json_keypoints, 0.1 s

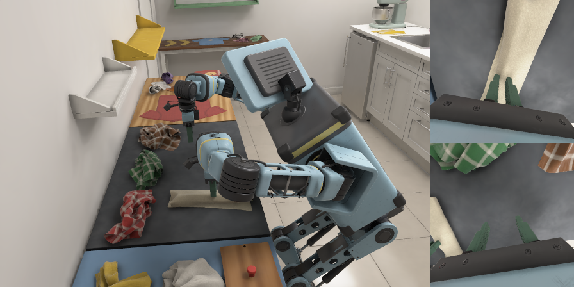R 521 -227 944, -2 -2 -100, 0 -100 2, 56. L 444 59 851, 0 -1 -100, -9 -100 1, 14. Base. Camera 476 1108 1600, -4 -88 -46, -100 7 -4
{"right": {"points": [522.9, -224.1, 1064.3, 520.5, -188.5, 943.5, 520.7, -264.9, 945.2]}, "left": {"points": [444.3, 60.2, 971.1, 442.6, 42.0, 851.3, 445.6, 76.0, 850.9]}, "base": [0.0, 0.0, 0.000]}

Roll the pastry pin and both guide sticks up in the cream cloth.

{"right": {"points": [523.1, -224.0, 1064.2, 520.8, -188.5, 943.4, 520.9, -264.9, 945.1]}, "left": {"points": [444.5, 64.8, 969.1, 442.8, 47.0, 849.2, 445.8, 80.9, 849.0]}, "base": [0.0, -0.1, 0.000]}
